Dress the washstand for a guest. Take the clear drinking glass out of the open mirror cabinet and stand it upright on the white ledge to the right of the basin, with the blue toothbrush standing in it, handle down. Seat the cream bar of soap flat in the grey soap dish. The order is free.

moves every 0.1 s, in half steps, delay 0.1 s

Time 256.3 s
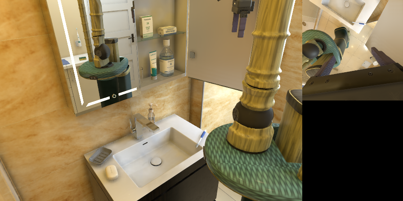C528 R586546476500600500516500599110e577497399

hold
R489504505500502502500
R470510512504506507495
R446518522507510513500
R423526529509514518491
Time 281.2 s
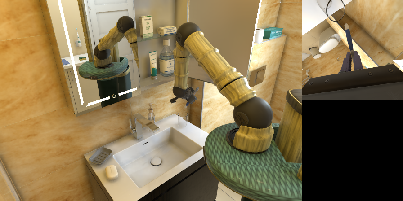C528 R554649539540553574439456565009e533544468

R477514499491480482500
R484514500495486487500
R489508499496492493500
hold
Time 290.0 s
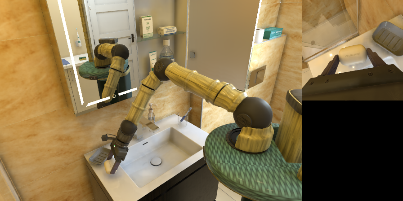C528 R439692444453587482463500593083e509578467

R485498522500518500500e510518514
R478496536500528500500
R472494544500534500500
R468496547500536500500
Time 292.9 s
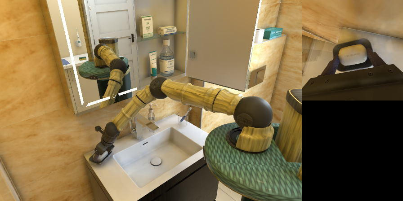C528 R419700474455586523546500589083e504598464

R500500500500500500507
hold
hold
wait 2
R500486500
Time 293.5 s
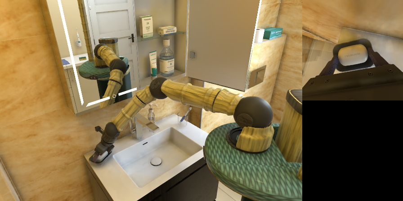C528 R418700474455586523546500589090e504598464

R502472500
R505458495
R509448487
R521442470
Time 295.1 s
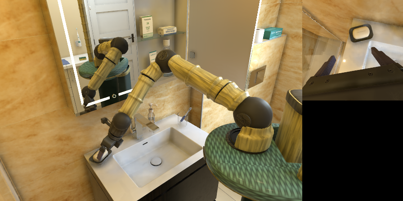C528 R436672450456587523546500589110e512568466

hold
hold
hold
hold
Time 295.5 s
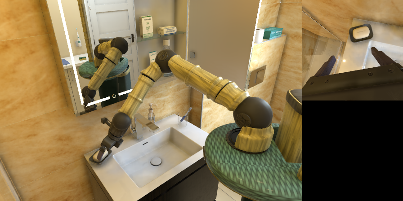C528 R436672450456587523546500589110e512568466

hold
hold
hold
hold
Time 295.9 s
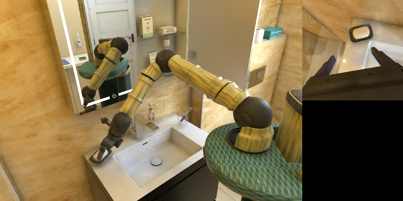C528 R436672450456587523546500589110e512568466

done
